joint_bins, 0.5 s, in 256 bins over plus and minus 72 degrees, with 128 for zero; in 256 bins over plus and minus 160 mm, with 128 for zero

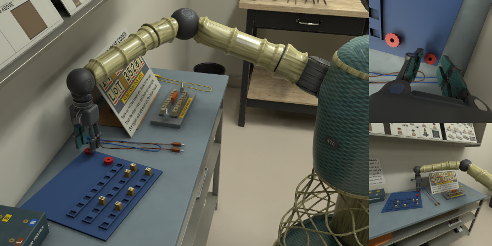R joints 117 46 53 73 112 80 -14, 879 -453 50, 0 0 -100, 55 -83 0, 44. Torso joints 448. Base. Camera 1294 830 939, -45 -72 -52, -85 53 1

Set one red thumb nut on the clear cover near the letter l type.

126 129 127 129 127 125 129 100 128 128 128 128
